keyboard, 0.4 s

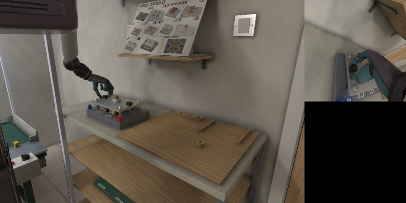R -263 277 1032, 16 98 6, 92 -18 36, 30, tips 15 26 124, 25 71 126, 7 71 125, -10 43 56, -22 42 51. Base. Camera 380, 0 29 96, 100 1 0

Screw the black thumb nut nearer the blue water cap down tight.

> q25 z10 thumb 0 -4 0 index -1 2 0 ring 1 -2 7 little 1 -2 7
